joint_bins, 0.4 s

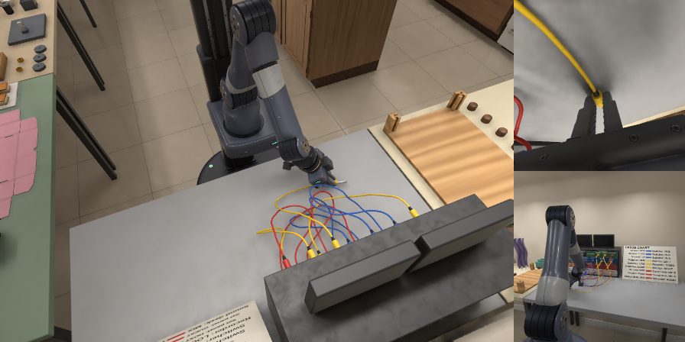R joints -6 31 106 54 40 -106, 470 164 21, 18 55 -82, -95 32 1, 13. Torso joints 387. Base. Camera 927 -212 886, -56 16 -82, 36 93 -6

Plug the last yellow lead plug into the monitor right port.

122 91 153 121 123 157 0 128 128 128 128
